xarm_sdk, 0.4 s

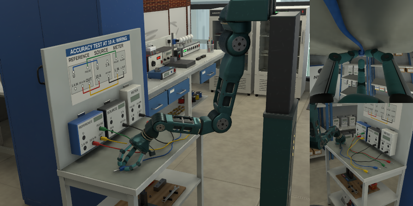R 476 292 820, 38 67 -64, -59 71 38, 20, tips 0 -18 152, 17 10 153, -16 9 152. Base. Camera -275 1485 1535, 42 -86 -30, -90 -43 -5
arm.set_servo_cartesian([476.0, 291.8, 820.4, 149.1, 41.7, -161.9])
arm.set_gripper_position(117)
arm.move_thumb(0.0, -17.6, 152.2)
arm.move_index(16.7, 9.6, 152.7)
arm.move_middle(-16.0, 9.3, 152.3)
base.move(0.0, 0.0, 0.0)

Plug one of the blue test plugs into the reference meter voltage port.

arm.set_servo_cartesian([476.3, 292.0, 817.2, 149.0, 41.7, -161.9])
arm.set_gripper_position(0)
arm.move_thumb(0.0, -3.7, 145.6)
arm.move_index(-1.7, -0.8, 142.8)
arm.move_middle(2.5, -1.7, 142.7)
base.move(0.1, 0.0, 0.0)
